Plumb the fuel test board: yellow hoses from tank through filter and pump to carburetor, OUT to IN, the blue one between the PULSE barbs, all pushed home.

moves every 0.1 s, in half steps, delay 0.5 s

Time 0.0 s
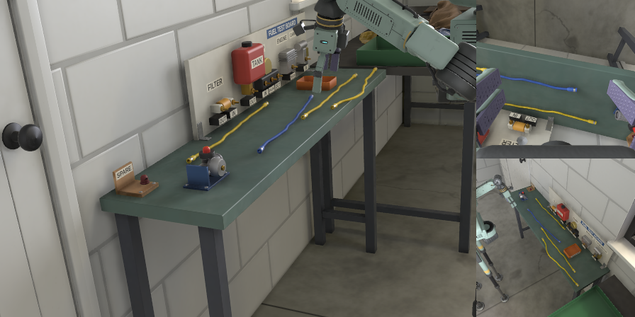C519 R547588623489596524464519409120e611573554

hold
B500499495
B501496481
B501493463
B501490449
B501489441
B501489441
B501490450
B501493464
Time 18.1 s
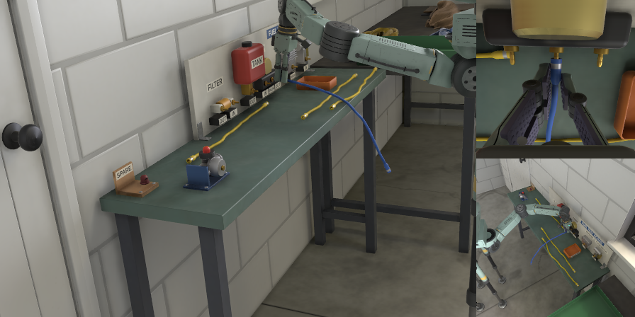C519 R529615760483598509544500590012e564573670

hold
R490500506e502494508
R480500509e503496514
R473500514e503500518
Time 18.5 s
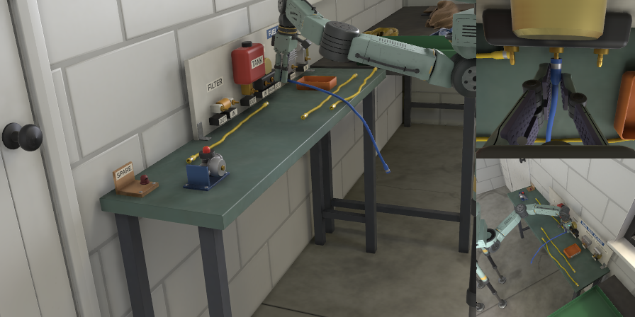C519 R529615760483598508544500590012e564573670

R469502517
R473502514
hold
R486502508
R496502502
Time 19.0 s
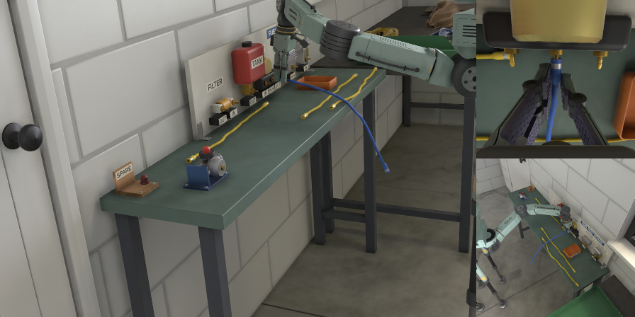C519 R527615760485599507544500590012e565573672

R503502499
R508502495
R508502495
hold
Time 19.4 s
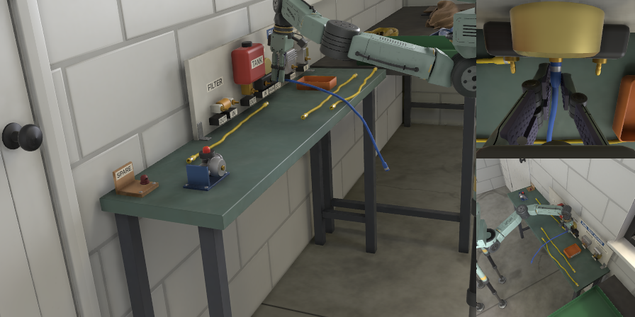C519 R526615761484599507544500590013e565573673

hold
R508502495498500496520
hold
hold
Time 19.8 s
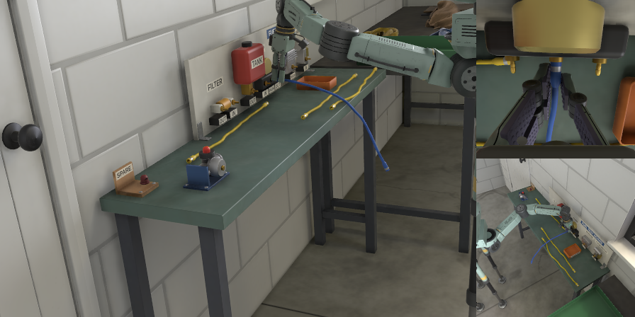C519 R526615761481598510544499590012e564573670

hold
R500500500500500500500
hold
R503488499
R510466494
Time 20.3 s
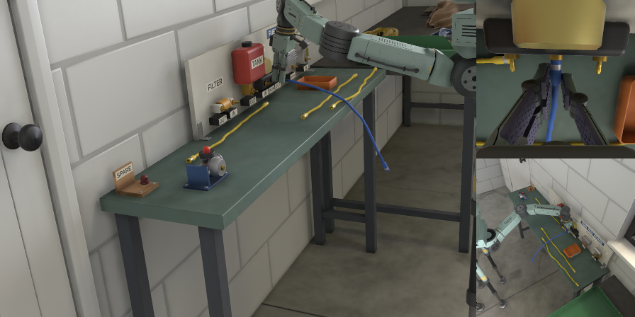C519 R527615760483598509544499590019e564573670

R528450489498506503508e510468487
R552448480493522508500e511460474
R570460472488536512500e508464463
R580480471486546512500e505474461
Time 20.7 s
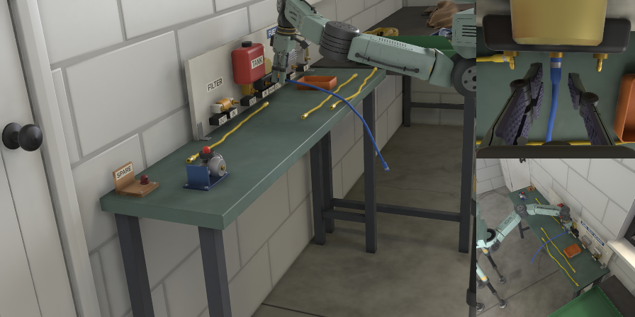C519 R527615760483598509544499590032e564573670

R582496472485550514500e504480465
R583500470482552515500e507480472
R584500468479552516500e508480479
R586500470477552514500e509478485
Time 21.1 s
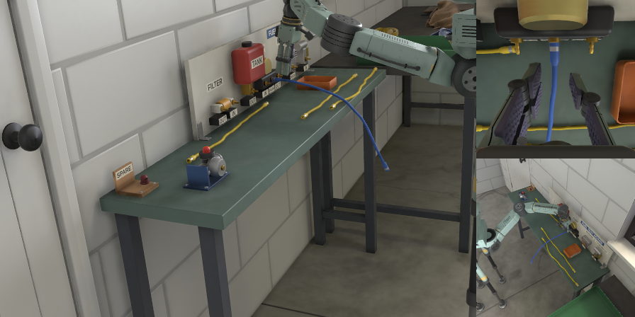C519 R535605757479598508553504585041e566565665

R583500470476550513500e510478492
R582504472477550512500e503496502
R580508471474550512500e494514510
R578516470474550512500
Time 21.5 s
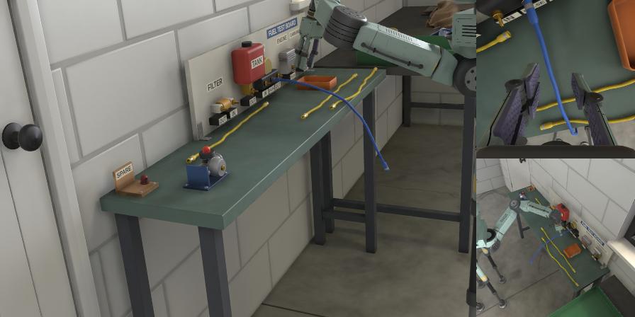C519 R553603751471595506578521559040e568561658

R574522470472550511500
R570530469470550512500
R565536469470548512500
R562544470469546509500
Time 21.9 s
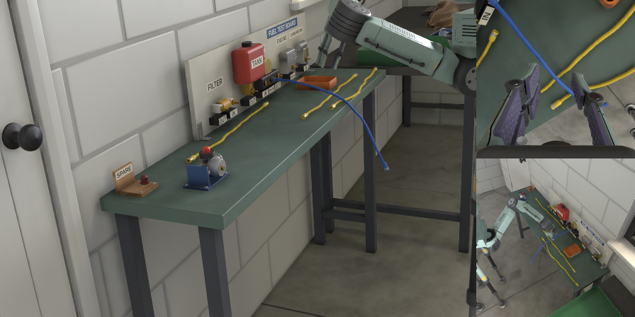C519 R571604744462592503590537522040e568560657

R558552469469544509500e507496532
R554560467466546510500
R551566465466546510500
R547574465464544509500
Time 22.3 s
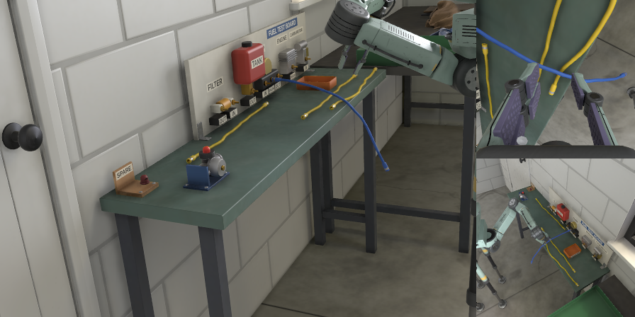C519 R586609738453588500586546480040e569559661

R541580466464542509500
R539586465464542509500e513520573
R539590465463542508500e522514581
R538594464461540507500e529520592
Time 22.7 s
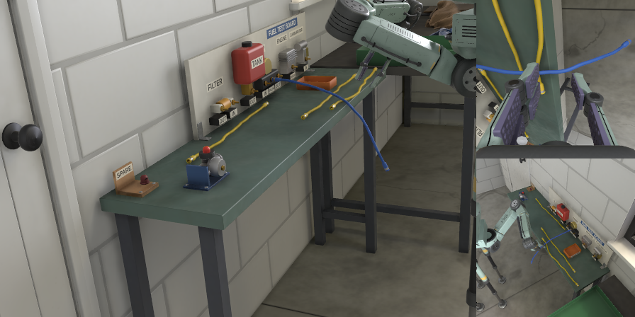C519 R598621731445583496569543442040e570559670

R537592466461538507500e531540597
R538594464459538506500e535562602
R537592466459538506500e546562602
R536586468462536505500e563544598
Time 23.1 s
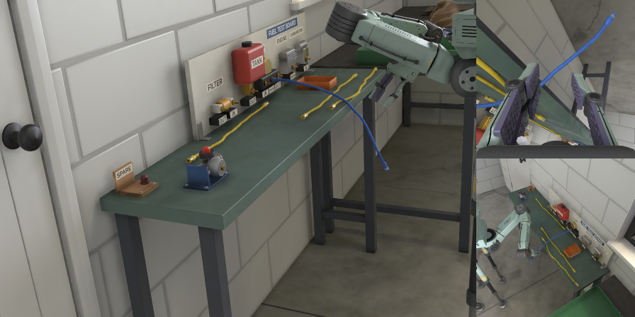C519 R607638723437577494543528414040e573563686

R531574472465530505500e572532587
R521554480475520504500e549530559
R513534487484512500500e528528531
R506514494e507514509
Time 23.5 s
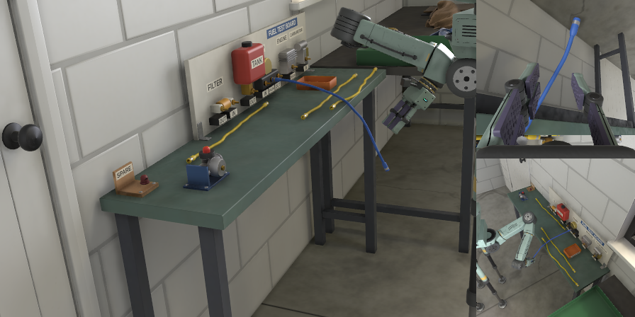C519 R615659716430571491515501401040e581574708

R503504499498500499500
hold
hold
R490500501502496497500
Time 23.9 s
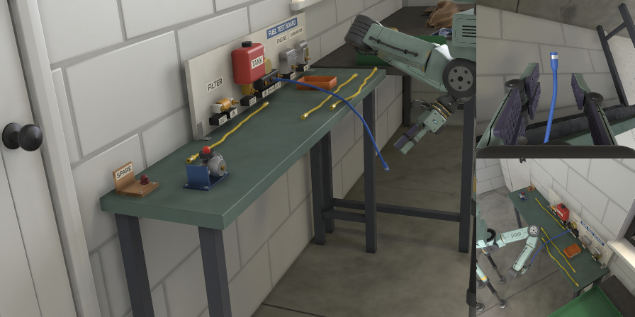C519 R621673711426566490495479402040e593581722

R479504504504490493500
R469508505504482489500
R464510506505478487492
R456512507505476487500
